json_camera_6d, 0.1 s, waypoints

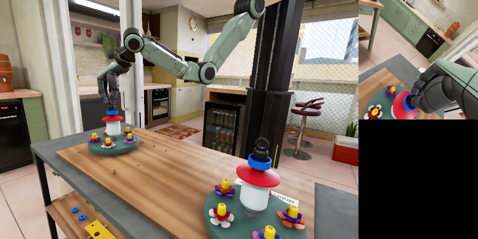R -288 -78 744, -3 97 26, -87 -15 47, 4, tips 19 44 149, 30 66 150, 8 68 150, -13 48 80. Base. Camera 345, 3 -96 -26
{"arm": {"position": [-0.288, -0.078, 0.744], "rotation": [-0.488, 0.213, -0.847, -0.872, -0.150, 0.465], "gripper": 0.004, "thumb": [0.019, 0.044, 0.149], "index": [0.030, 0.066, 0.150], "middle": [0.008, 0.068, 0.150], "ring": [-0.013, 0.048, 0.080]}, "base": [0.000, 0.000, 0.000]}

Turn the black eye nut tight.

{"arm": {"position": [-0.289, -0.075, 0.744], "rotation": [-0.611, 0.188, -0.769, -0.791, -0.181, 0.585], "gripper": 0.001, "thumb": [0.022, 0.065, 0.140], "index": [0.029, 0.056, 0.146], "middle": [0.007, 0.058, 0.145], "ring": [-0.013, 0.048, 0.077]}, "base": [0.000, 0.000, 0.000]}
